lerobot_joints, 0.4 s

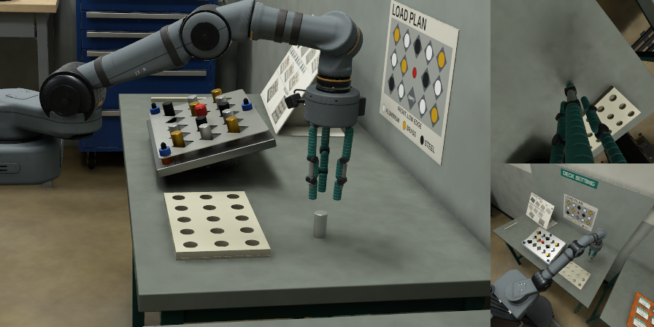R joints 36 -21 55 42 -32 100 -39, 658 -230 919, -1 -1 -100, -13 -99 1, 38. Torso joints 696. Base. Camera 222 -1640 1483, 18 93 -33, 98 -18 5
{"j1.pos": 36.4, "j2.pos": -20.7, "j3.pos": 55.3, "j4.pos": 41.7, "j5.pos": -31.5, "j6.pos": 100.1, "j7.pos": -39.2, "grip.pos": 30, "t1.pos": 696.2, "forward.pos": 0.0, "left.pos": 0.0, "turn_left.pos": 0.0}

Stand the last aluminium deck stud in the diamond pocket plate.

{"j1.pos": 38.5, "j2.pos": -23.4, "j3.pos": 55.8, "j4.pos": 44.6, "j5.pos": -29.2, "j6.pos": 95.6, "j7.pos": -36.6, "grip.pos": 30, "t1.pos": 696.2, "forward.pos": 0.0, "left.pos": 0.0, "turn_left.pos": 0.0}
